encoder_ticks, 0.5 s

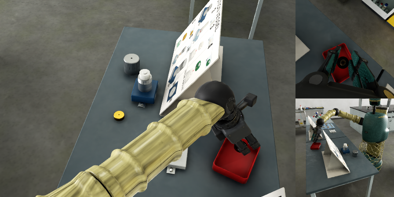R joints 116 23 60 65 101 57 35, 1058 -140 99, 53 5 -84, 9 -100 0, 33. Torso joints 401. Base. Camera 692 -586 794, 15 68 -72, 98 -22 0
3364,2309,2736,2787,3200,2692,2449,33,401,0,0,2048

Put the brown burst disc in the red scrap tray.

3361,2309,2731,2790,3192,2683,2459,23,401,0,0,2048
